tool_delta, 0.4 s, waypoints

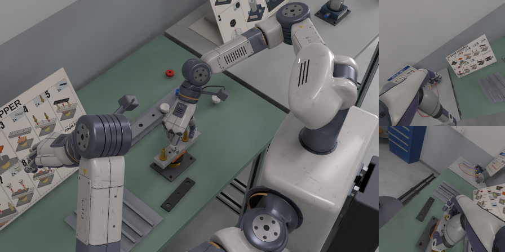R 61 1305 1026, 11 99 -10, -57 -2 -82, 37, tips 16 10 116, 16 82 117, 6 43 74, -10 40 66, -21 39 60. L -178 887 619, 0 100 0, 87 0 -49, 96, tips 15 12 123, 21 -106 124, 4 -106 125, -13 -107 122, -28 -104 102. Base. Camera 1435, 5 76 64, 100 -6 0

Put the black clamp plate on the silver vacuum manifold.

R527543508508496438485t500507491i500494491m501500500r499500500l500499500 L500500500 B500500500
